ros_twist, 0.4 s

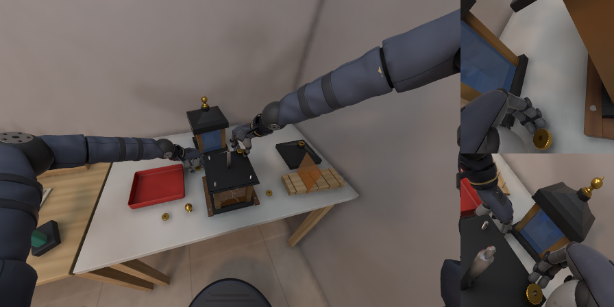R 560 -39 180, 1 0 -100, 78 62 1, 31, tips 15 24 124, 23 69 125, 6 70 125, -10 40 66, -22 39 59. L 613 159 15, 1 -1 -100, -78 63 -1, 34, tips 15 -22 124, 24 -71 126, 6 -71 126, -10 -40 66, -21 -39 60. Base. Head 0 45. Camera 131 1 590, 71 0 -70, 0 -100 0

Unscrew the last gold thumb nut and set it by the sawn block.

right_twist: {linear: {x: 0.001, y: 0.001, z: 0.000}, angular: {x: 0.00, y: 0.01, z: -1.12}}
right_gripper: {position: 0.030}
right_thumb: {thumb_x: 0.000, thumb_y: 0.000, thumb_z: 0.000}
right_index: {index_x: 0.000, index_y: 0.000, index_z: 0.000}
right_middle: {middle_x: 0.000, middle_y: 0.000, middle_z: 0.000}
right_ring: {ring_x: 0.000, ring_y: 0.000, ring_z: 0.000}
right_little: {little_x: 0.000, little_y: 0.000, little_z: 0.000}
left_twist: {linear: {x: 0.000, y: 0.000, z: 0.000}, angular: {x: 0.00, y: 0.00, z: 0.00}}
left_gripper: {position: 0.035}
left_thumb: {thumb_x: 0.000, thumb_y: 0.000, thumb_z: 0.000}
left_index: {index_x: 0.000, index_y: 0.000, index_z: 0.000}
left_middle: {middle_x: 0.000, middle_y: 0.000, middle_z: 0.000}
left_ring: {ring_x: 0.000, ring_y: 0.000, ring_z: 0.000}
left_little: {little_x: 0.000, little_y: 0.000, little_z: 0.000}
cmd_vel: {linear: {x: 0.000, y: 0.000}, angular: {z: 0.000}}
head: {pan: 0.00, tilt: 0.00}
